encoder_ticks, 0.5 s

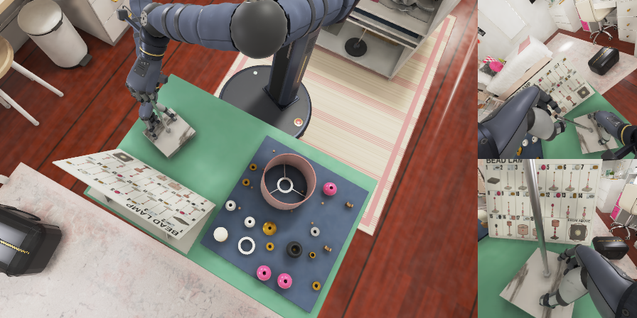R joints 55 23 -96 74 39 -15 77, 552 33 42, -13 57 -81, 97 23 1, 55, tips 20 0 125, 17 95 126, 6 43 73, -10 41 64, -21 39 58. L joints 118 14 -125 105 73 -68 115, 548 50 309, 1 -1 -100, -94 -35 -1, 8, tips 15 -31 124, 16 -63 126, 7 -44 74, -10 -40 66, -21 -39 59. Torso joints 740. Base. Camera 602 554 1081, -18 -24 -95, -80 60 0
2674,2315,959,2891,2491,1872,2925,55,20,0,125,17,95,126,6,43,73,-10,41,64,-21,39,58,3393,2205,623,3242,2877,1269,3357,8,15,-31,124,16,-63,126,7,-44,74,-10,-40,66,-21,-39,59,740,0,0,2048

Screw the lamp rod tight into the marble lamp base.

2665,2308,959,2879,2485,1870,2924,56,15,-2,125,15,95,126,6,43,72,-10,41,64,-21,39,58,3265,2056,713,2901,3155,883,3776,7,16,-31,124,16,-63,126,7,-43,73,-10,-40,66,-21,-39,59,738,0,0,2048
